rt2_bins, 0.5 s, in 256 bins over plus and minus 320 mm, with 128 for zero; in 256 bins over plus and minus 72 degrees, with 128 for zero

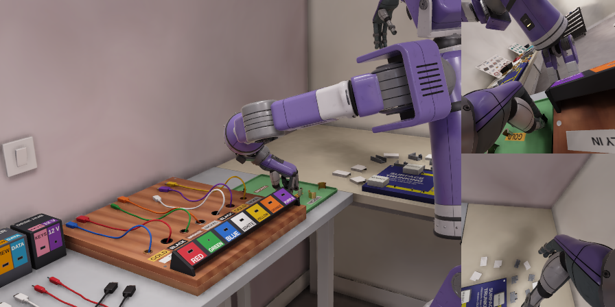R 562 -368 437, -44 18 -88, 83 -29 -47, 96, tips 15 -12 123, 21 106 124, 4 106 125, -13 107 122. L 434 174 31, -10 -10 -99, 69 71 -14, 0, tips 14 -38 125, 17 -51 125, 7 -44 67, -10 -41 59. Base. Camera -763 1141 645, 80 -52 -29, -55 -83 -5

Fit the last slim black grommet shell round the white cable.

0 128 128 128 128 128 128 0 128 128 128 128 128 128 128 128 128 128 128 128 128 136 159 135 122 161 255 128 128 128 128 128 128 128 128 128 128 128 128 128 128 128
